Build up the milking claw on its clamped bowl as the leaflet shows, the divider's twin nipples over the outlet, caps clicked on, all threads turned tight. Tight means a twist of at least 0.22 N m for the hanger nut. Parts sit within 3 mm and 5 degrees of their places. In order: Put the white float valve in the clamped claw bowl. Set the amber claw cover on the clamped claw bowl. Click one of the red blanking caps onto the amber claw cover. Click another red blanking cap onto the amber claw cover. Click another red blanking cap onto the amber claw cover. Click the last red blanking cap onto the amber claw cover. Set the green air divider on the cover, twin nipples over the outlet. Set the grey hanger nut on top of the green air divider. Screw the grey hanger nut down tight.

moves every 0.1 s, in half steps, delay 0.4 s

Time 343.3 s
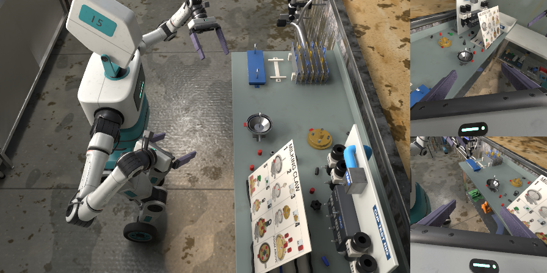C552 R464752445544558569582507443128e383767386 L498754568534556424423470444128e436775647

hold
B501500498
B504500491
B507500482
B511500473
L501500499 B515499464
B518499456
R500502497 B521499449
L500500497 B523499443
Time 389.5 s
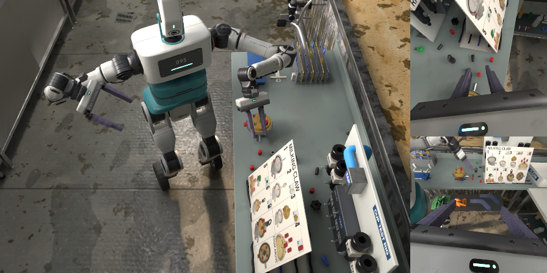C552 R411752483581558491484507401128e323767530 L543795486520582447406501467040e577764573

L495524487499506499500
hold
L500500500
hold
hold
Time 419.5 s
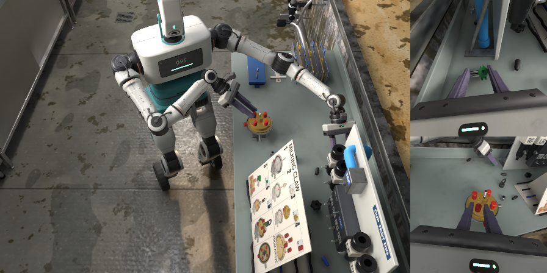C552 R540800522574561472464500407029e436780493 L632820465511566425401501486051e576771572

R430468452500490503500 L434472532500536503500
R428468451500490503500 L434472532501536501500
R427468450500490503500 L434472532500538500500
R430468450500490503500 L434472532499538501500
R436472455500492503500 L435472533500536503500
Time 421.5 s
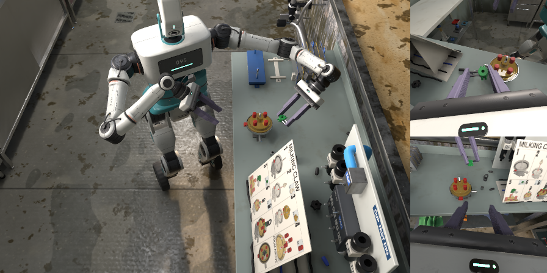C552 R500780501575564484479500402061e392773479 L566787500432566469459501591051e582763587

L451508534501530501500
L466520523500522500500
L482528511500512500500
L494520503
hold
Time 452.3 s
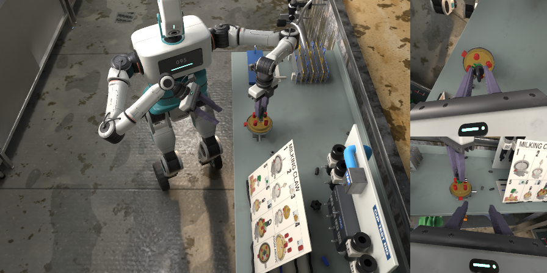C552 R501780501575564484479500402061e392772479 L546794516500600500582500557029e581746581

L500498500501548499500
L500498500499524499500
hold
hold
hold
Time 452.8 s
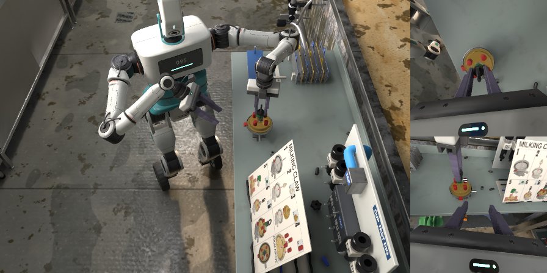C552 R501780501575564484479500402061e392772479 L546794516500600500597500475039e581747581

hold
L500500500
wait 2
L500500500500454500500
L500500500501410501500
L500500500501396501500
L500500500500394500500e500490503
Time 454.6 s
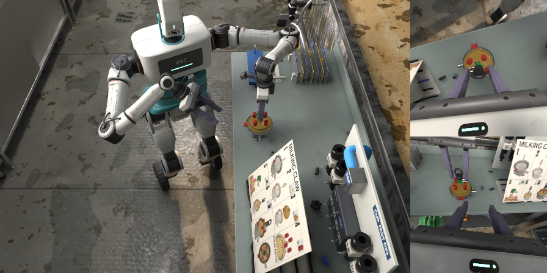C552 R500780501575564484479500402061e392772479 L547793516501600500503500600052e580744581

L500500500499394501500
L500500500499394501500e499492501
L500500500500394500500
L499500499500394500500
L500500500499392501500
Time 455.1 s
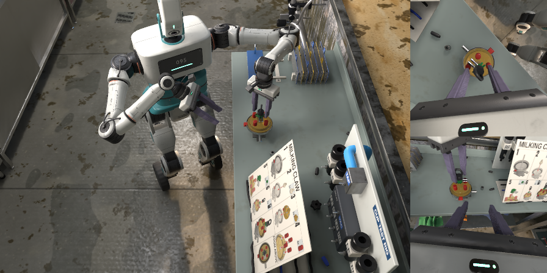C552 R500780501575564484479500402061e392772479 L546793516501600499417501555052e580743582

L500500500499392501500e500490506
L500500500500394500500
L500498500500394500500
L500500500499394501500
L500500500499394501500
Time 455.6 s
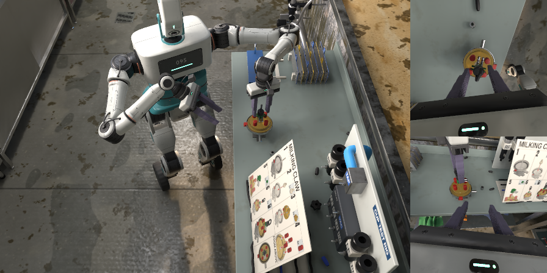C552 R500780501575564484479500402061e392772479 L546793516501600499405500467052e580742582

L500500500500394500500e499490501
L500500500500394500500
L500500500500394500500
L500500500500398503467
L500500500500422503500
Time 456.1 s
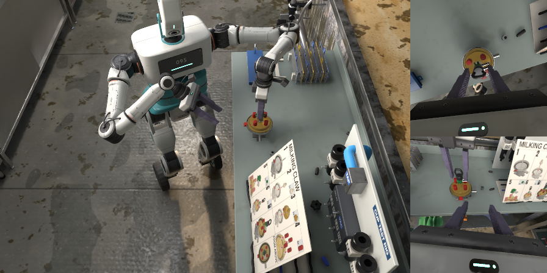C552 R501780501575564484479500402061e392772479 L546793516500600499478499403052e580740583

L500500500500452500500e499492501
L500500500500478500500
L500500500500494500500
hold
hold
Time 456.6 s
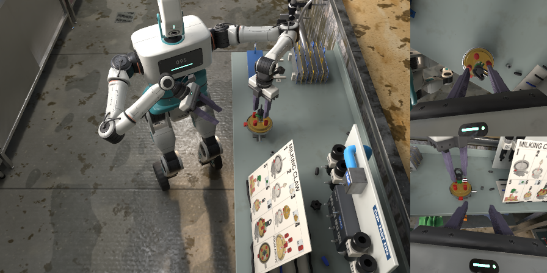C552 R501780501575564484479500402061e392772479 L547793516500600500567500426040e580738583

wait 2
L500500500500546500500
L500500500500590500500
L500500500500604500500
L500500500500606497500e500504497
L500500500500608497500
L500498500500608500500
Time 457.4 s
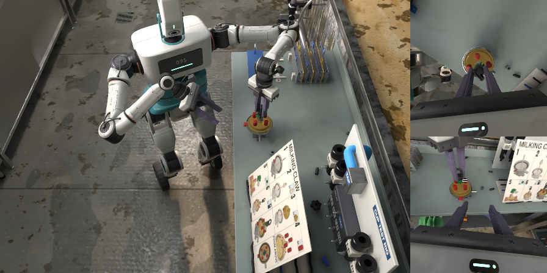C552 R501780501575564484479500402061e392772479 L546794516500600500561500421029e580738583

L500498500500606500500
L500498500500606500500e500500500
L500498500501606499500
L500498500501606499500
L500498500500606500500
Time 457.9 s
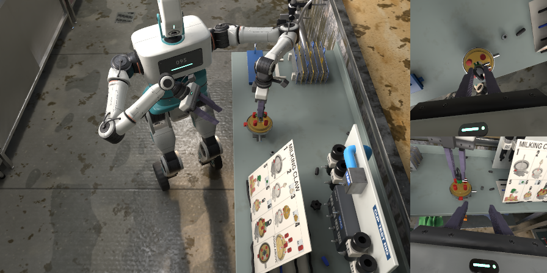C552 R501780501575564484479500402061e392772479 L547794516501600499475500403029e580740583

L500498500499608499500
L500498500500608497500
L500498500500606497500e500498500
L500498500501606499500
L500498500500606497500
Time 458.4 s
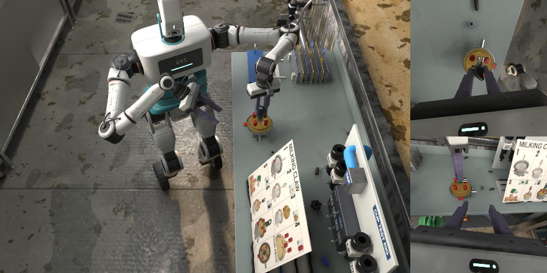C552 R501780501575564484479500402061e392772479 L546794516500600500402500479029e580742582

L500498500499608499500
L500498500500608500500
L500498500500606500500
L500498500499606499500e500502500
L500498500499606499500
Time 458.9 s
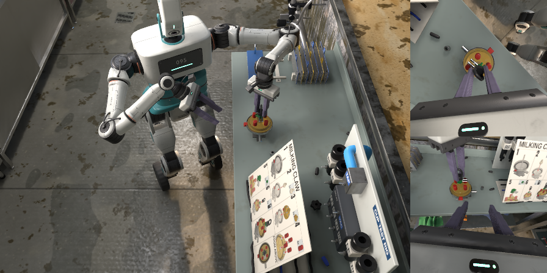C552 R501780501575564484479500402061e392772479 L546794516500600500431500572029e580743582

L500498500500606500500
L500498500501608499500
L500498500500608497500e500500500
L500498500500606497500
L500498500501606499500
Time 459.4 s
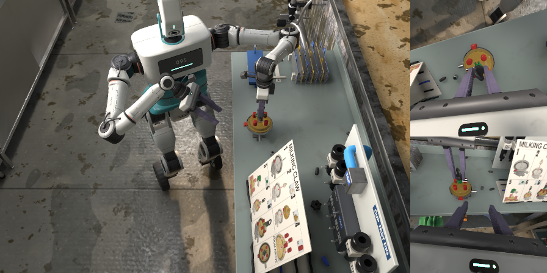C552 R501780501575564484479500402061e392772479 L546794516500600500515500599029e581745581

L500498500501606499500
L500498500501602499523
L500498500501578499500
L500498500499548499500e499494499
L500498500499524499500
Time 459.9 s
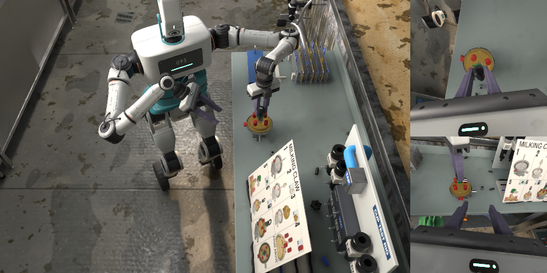C552 R501780501575564484479500402061e392772479 L546794516500600499595500530029e581746581

hold
hold
hold
hold
L500500500500456500500
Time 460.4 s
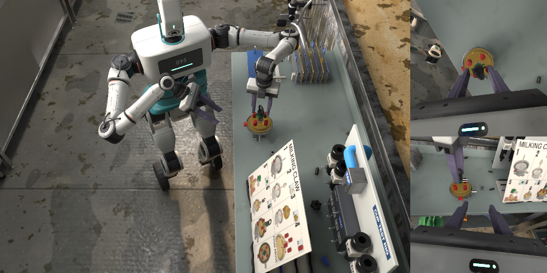C552 R501780501575564484479500402061e392772479 L546793516500600499595499469052e581747581

L500500500500412500500
L500500500501398501500
L500500500500398503500
L500500500499398501500e499488501
L500500500500398500500
L500500500500398500500
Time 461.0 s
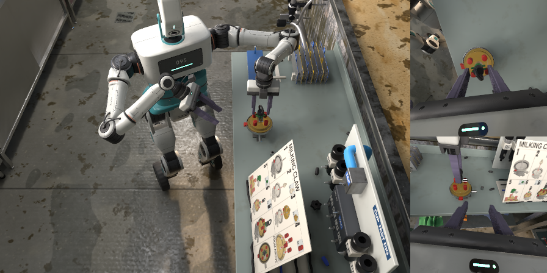C552 R501780501575564484479500402061e392772479 L546793516501600499600499501052e581746581

L500500500499398501500
L500500500499396501500
L500500500500396500500
L500500500500398500500e500492503
L500498500499398501500
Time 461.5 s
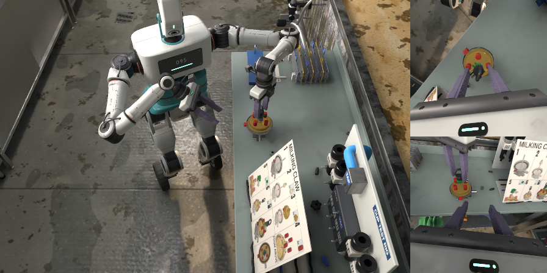C552 R500780501575564484479500402061e392772479 L546794516501600500556500583052e580745581

L500498500499398501500
L500500500500398500500
L500502500500398500500e499488501
L500500500499398501500
L500498500499396501500
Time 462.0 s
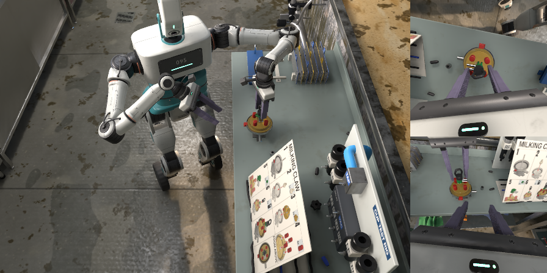C552 R500780501575564484479500402061e392772479 L546793516500600499462501592052e580744581

L500500500499402501467
L500500500500426500500
L500500500500452500500
L500500500500476500500
hold
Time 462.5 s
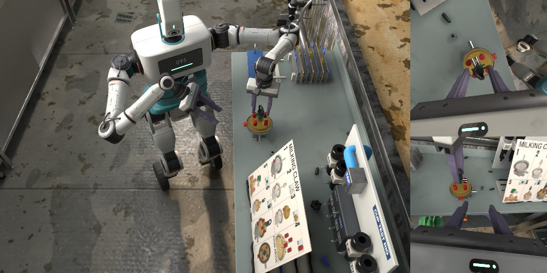C552 R501780501575564484479500402061e392772479 L547793516500600499402501520052e580742582

hold
hold
hold
L500500500500546500500
L500500500500592500500
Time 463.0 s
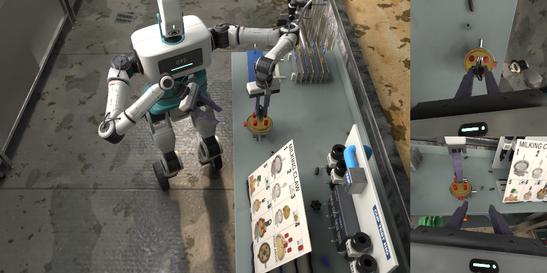C552 R500780501575564484479500402061e392772479 L546793516501600499402500479028e580741582

L500500500500608500500e500500500
L500500500501610499500
L500500500501610499500
L500500500501608499500
L500500500500608500500
L500500500499608499500
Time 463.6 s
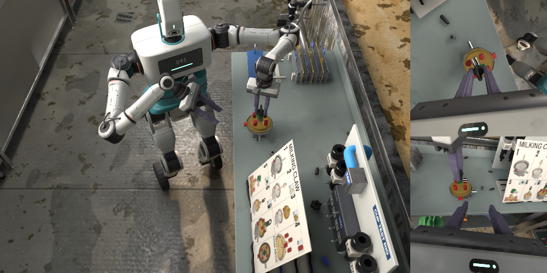C552 R501780501575564484479500402061e392772479 L546793516500600499410500543028e580742582

L500500500499608499500e499498499
L500500500501610499500
L500500500500610500500
L500500500500608500500
L500500500499608499500
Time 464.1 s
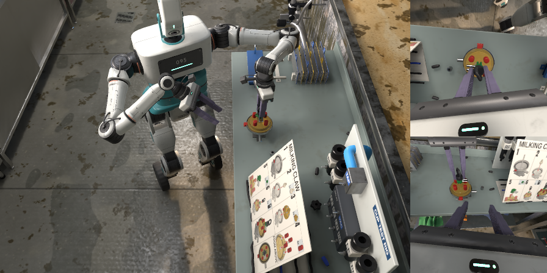C552 R501780501575564484479500402061e392772479 L546793516500600500481500598028e581744581

L500500500500610497500
L500500500501610499500e500498500
L500500500501600499500
L500500500501562499500
L500500500500522500500
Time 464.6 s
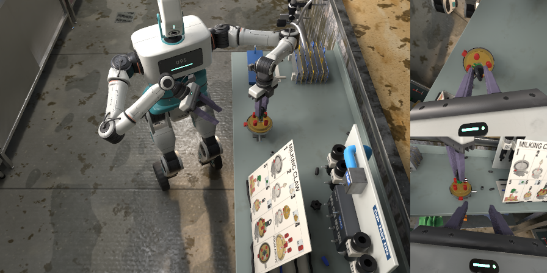C552 R501780501575564484479500402061e392772479 L546793516500600499581500558028e581746581

hold
L500500500500502500500
L500500500500504500500
L500500500500516500500
L500500500500528500500
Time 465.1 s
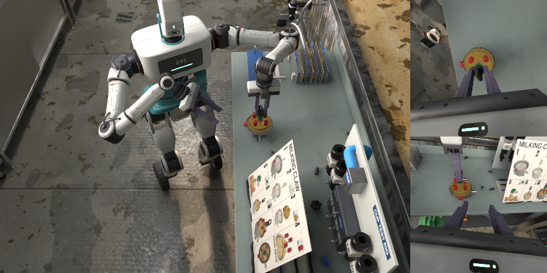C552 R500780501575564484479500402061e392772479 L546793516500600499600500504028e580746581

L500500500500522500500
hold
hold
L500500500500504500524
hold
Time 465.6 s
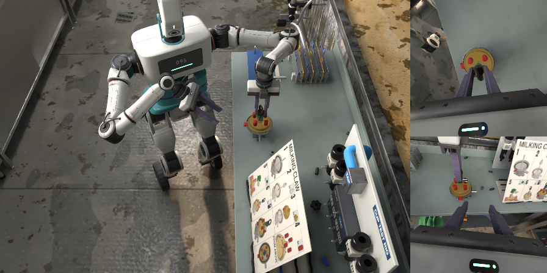C552 R501780501575564484479500402061e392772479 L546793516500600499600500492028e581746581

hold
hold
hold
hold
L500496500
L500484500
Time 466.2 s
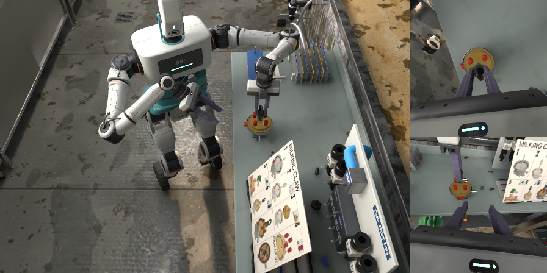C552 R500780501575564484479500402061e392772479 L546793516500600499600500490028e581746581

L500468500
L500450500e496466499
L499436504e493452499
L490432520e493448510
L481438539e497458521
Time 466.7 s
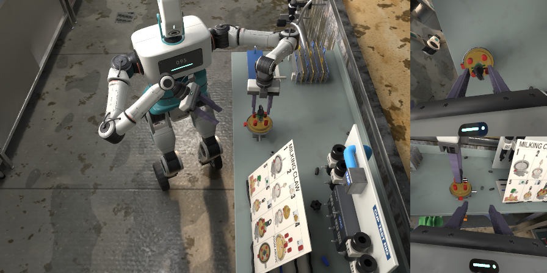C552 R501780501575564484479500402061e392772479 L546793516500600500599500489052e580746580

L474448555e499466528
L472458561e500468538
L478468551e500476533
L485480535
L491492516
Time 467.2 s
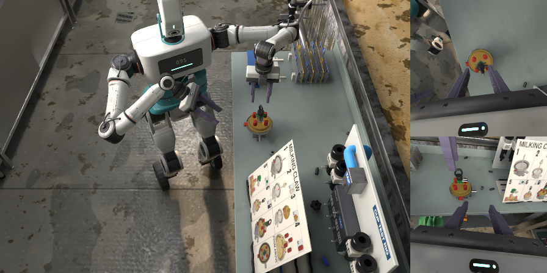C552 R500780501575564484479500402061e392772479 L544776521500600499599500489052e579735583

hold
L500500500
hold
L500500500
hold
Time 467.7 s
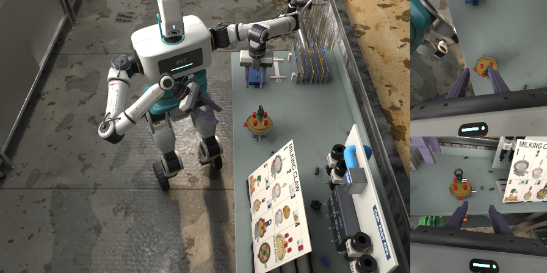C552 R500780501575564484479500402061e392772479 L539768532500600499599500489052e579730589

hold
hold
hold
hold
hold
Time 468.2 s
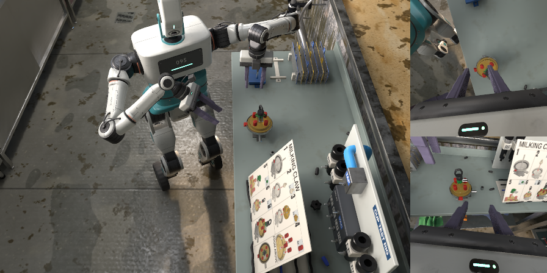C552 R501780501575564484479500402061e392772479 L539768532500600499599500489052e579730589

hold
hold
hold
hold
hold
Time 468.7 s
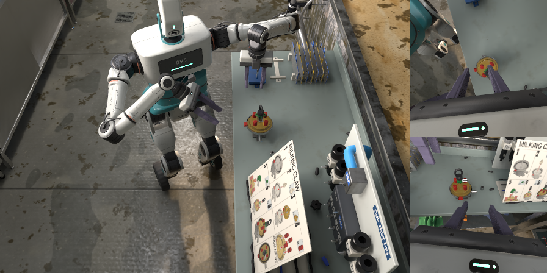C552 R501780501575564484479500402061e392772479 L539768532500600499599500489052e579730589

done
